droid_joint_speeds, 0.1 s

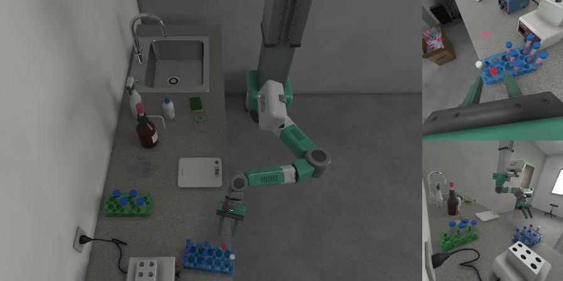R joints -36 94 86 118 -50 -74 107, 554 -198 1056, 72 -19 -67, -25 -97 0, 45. Torso joints 95. Base. Camera 974 -267 2329, -57 1 -82, 1 100 0

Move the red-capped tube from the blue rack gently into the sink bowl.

[0.02, -0.06, 0.08, -0.08, 0.08, 0.07, 0.03, 0.59, 0.000, 0.000, 0.000, 0.00]
